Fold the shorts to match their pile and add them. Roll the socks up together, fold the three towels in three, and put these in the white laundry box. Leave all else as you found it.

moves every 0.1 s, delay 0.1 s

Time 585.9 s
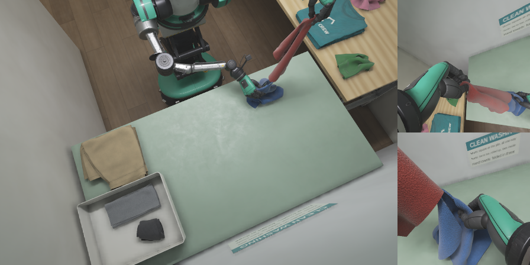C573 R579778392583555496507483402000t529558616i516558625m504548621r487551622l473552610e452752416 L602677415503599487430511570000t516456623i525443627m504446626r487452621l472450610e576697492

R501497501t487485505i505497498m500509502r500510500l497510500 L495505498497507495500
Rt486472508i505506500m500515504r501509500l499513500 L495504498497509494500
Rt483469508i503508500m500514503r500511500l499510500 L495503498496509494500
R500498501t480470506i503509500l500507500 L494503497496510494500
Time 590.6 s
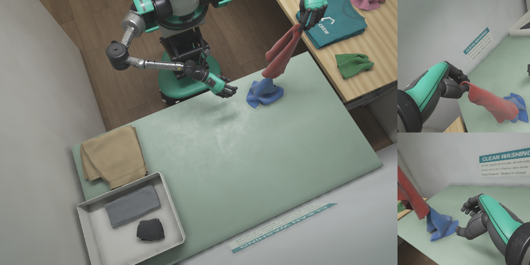C573 R534750387573564524547480414043t515518624i521576625m504576625r487576622l473578610e403727411 L593680410503596471490530595000t517456623i525442627m504447625r487452621l472450610e586709497

hold
hold
hold
R499500500t500499500r500501500l500501500 L500498501
R497503499501500500500i500501500m500501500l500502500 L497491500497501500500
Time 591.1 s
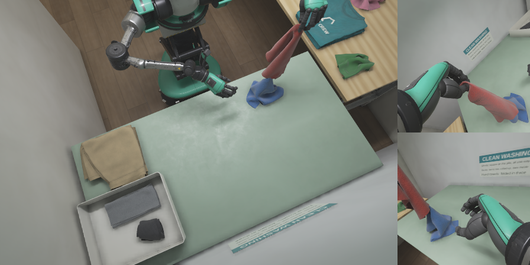C573 R534750387573564524547480414043t515518624i521576625m504576625r487577622l473578610e403727411 L593680410503596471490530595000t517456623i525442627m504447625r487452621l472450610e586709497

R494506498502500499500 L493483500493501500500
R492507498502500499500 L491478499492500499500
R491507498502499499500 L491477499492500499500
R492507498502499498500 L491477499492500499500
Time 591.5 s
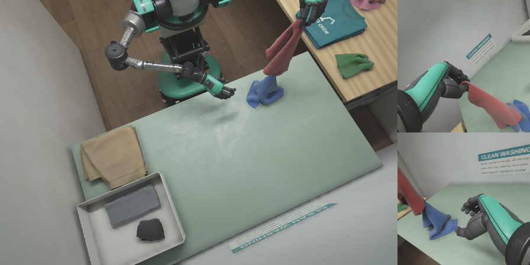C573 R532752386573563525547481414045t515517624i521577625m504577625r487577621l473580610e401728411 L591675410504593464491536593000t517456623i525442627m504447625r487452621l472450610e585708497

R493507498502500498500 L491478499491500499500
R494507499502500498500 L491478499491500499500
R494506499502499499500 L491478500492500500500e498494503
R494507499503499499500 L490478500492500500500
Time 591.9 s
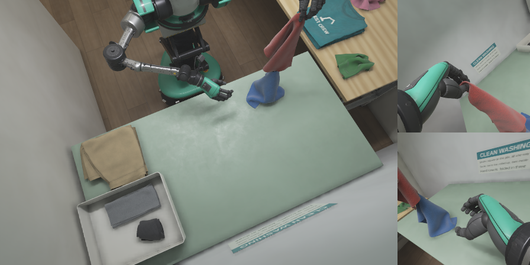C573 R529755385574560528547483413045t515517624i521577625m504577625r487577621l473580610e398730412 L587664408505588452491548587000t517455623i525442627m504447625r487452621l472450610e584706496

R495506499502500498500 L490479499491500499500
R495507500502500498500 L490479498491500499500
R496506500502499499500 L490479498492500499500
R496506500502499499500 L490479499492501499500
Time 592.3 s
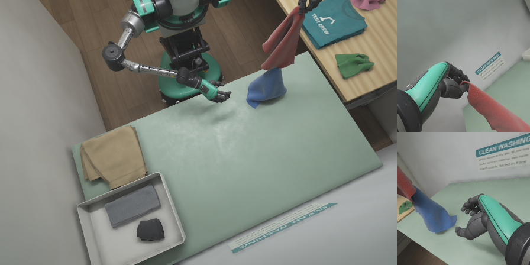C573 R527758385576558531547484413045t515517624i521577625m504577625r487577621l473580610e396732413 L583655407506581442492558581000t517455623i525442627m504447625r487452621l472450610e583704497

R496507500502500499500 L490479500492501499500
R497507501502500499500 L490479499491501500500
R497506501502500499500 L489479499492501500500
R497506501502500498500 L489479498492501500500
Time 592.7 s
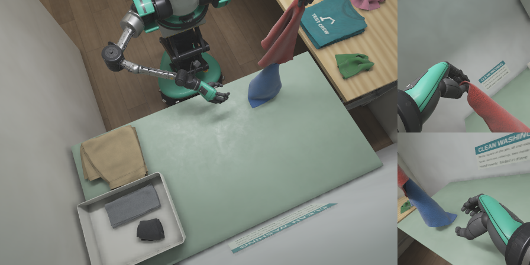C573 R526761385576556533548486413045t515517624i521577625m504577625r487577621l473580610e395733413 L579647406506574433493567574000t517455623i525442627m504447625r487452621l472450610e582702496

R497506501502500498500 L489479499492501499500
R497506501 L489480499491501499500
R497505501502500499500 L489480499491501499500
R498505501 L489480498492501500500
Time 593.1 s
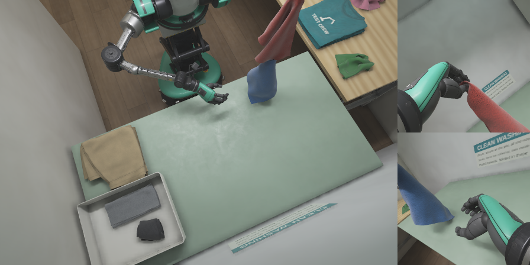C573 R525763385577554534547487413045t515517624i521577625m504577625r487577621l473580610e394735414 L574638405506566425495575566000t517455623i525442627m504447625r487452621l472450610e580700494

R498506501502499499500 L488480498492501500500
R498506501502499498500 L488479499491501500500e497495501
R497505501 L488480499491501499500e497496500
R498506502502500499500 L488480499492501499500
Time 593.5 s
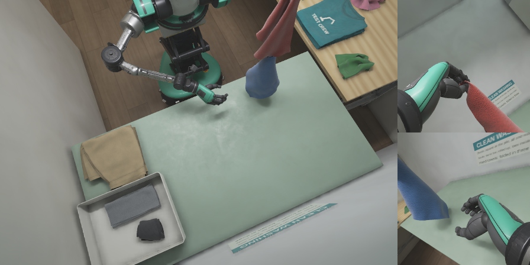C573 R524766385578551536548489413045t515517624i521577625m504577625r487577621l473580610e393736414 L570630404505557418496582557000t517455623i525442627m504447625r487452621l472450610e578698493

R499505502502500499500 L488482498492501500500
R499503501 L492488499495501500500
L497495500t503471484
hold
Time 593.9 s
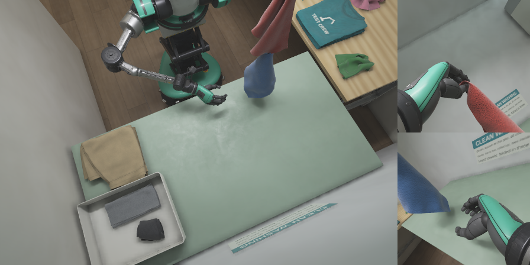C573 R523767386579550537548490413045t515517624i521577625m504577625r487577621l473580610e393737414 L566624403504550414497586550000t517455623i525442627m504447625r487452621l472450610e576697492

hold
hold
R500500500
hold
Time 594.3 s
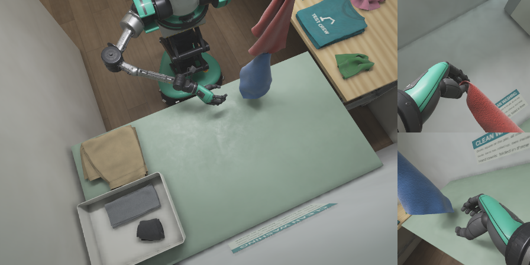C573 R523767386579550537548490413045t515517624i521577625m504577625r487577621l473580610e393737414 L566623403504550414497587550000t517455623i525442627m504447625r487452621l472450610e576697492

hold
hold
hold
hold
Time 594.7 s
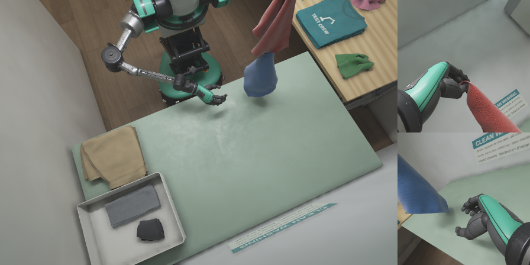C573 R524768386579550537548490413045t515517624i521577625m504577625r487577621l473580610e393737414 L566623403504550414497587550000t517455623i525442627m504447625r487452621l472450610e576697492

hold
hold
hold
hold
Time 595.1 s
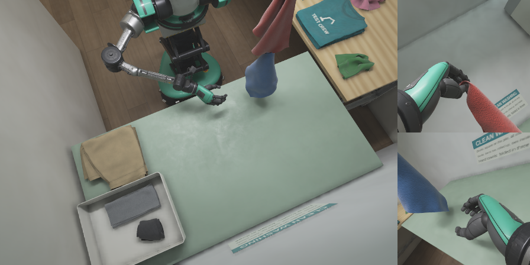C573 R524768386579550537548490413045t515517624i521577625m504577625r487577621l473580610e393737414 L566623403504550414497587550000t517455623i525442627m504447625r487452621l472450610e576697492

hold
hold
hold
hold
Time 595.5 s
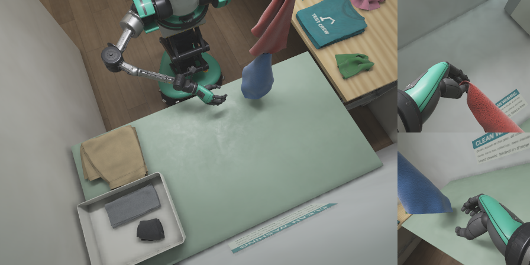C573 R524768386579550537548490413045t515517624i521577625m504577625r487577621l473580610e393737414 L566623403504550414497587550000t517455623i525442627m504447625r487452621l472450610e576697492

hold
hold
hold
hold
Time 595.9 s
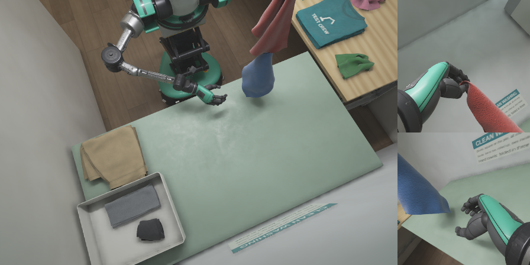C573 R524768386579550537548490413045t515517624i521577625m504577625r487577621l473580610e393737414 L566623403504550414497587550000t517455623i525442627m504447625r487452621l472450610e576697492

hold
hold
hold
hold
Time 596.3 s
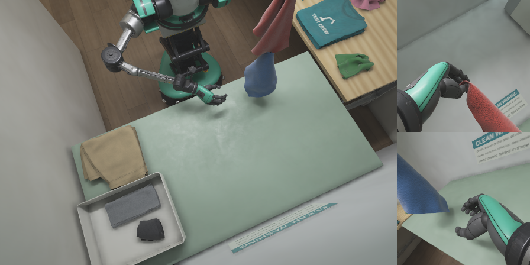C573 R524768386579550537548490413045t515517624i521577625m504577625r487577621l473580610e393737414 L566623403504550414497587550000t517455623i525442627m504447625r487452621l472450610e576697492

hold
hold
hold
hold
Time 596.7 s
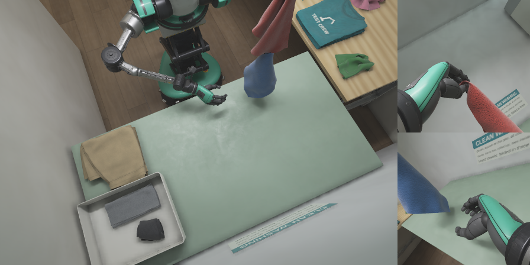C573 R524768386579550537548490413045t515517624i521577625m504577625r487577621l473580610e393737414 L566623403504550414497587550000t517455623i525442627m504447625r487452621l472450610e576697492

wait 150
R502502504501503500500
R505504507501507499500e499521501
R505505507502511498500
R506504507502513497500
